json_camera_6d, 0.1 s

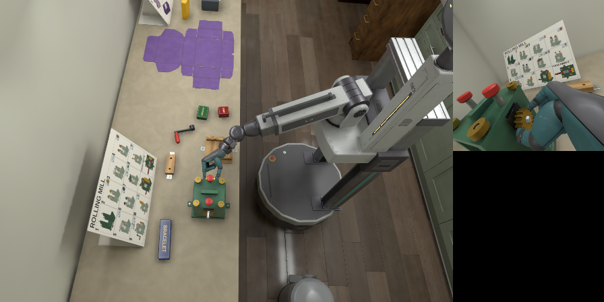R -74 118 1350, -5 100 -3, -100 -5 -1, 16, tips 14 20 122, 15 69 123, 7 33 70, -8 29 64, -17 31 57. Base. Camera 1370, 6 -47 -88
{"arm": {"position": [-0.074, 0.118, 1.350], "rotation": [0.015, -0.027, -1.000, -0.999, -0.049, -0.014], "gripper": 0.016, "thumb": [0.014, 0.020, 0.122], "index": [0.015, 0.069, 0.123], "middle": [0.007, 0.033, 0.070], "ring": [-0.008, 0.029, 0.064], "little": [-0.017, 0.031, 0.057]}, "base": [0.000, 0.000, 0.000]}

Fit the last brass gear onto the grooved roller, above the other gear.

{"arm": {"position": [-0.075, 0.119, 1.350], "rotation": [0.015, -0.029, -0.999, -0.999, -0.049, -0.013], "gripper": 0.001, "thumb": [0.017, 0.032, 0.120], "index": [0.017, 0.056, 0.121], "middle": [0.007, 0.033, 0.070], "ring": [-0.008, 0.029, 0.064], "little": [-0.016, 0.031, 0.057]}, "base": [0.000, 0.000, 0.000]}
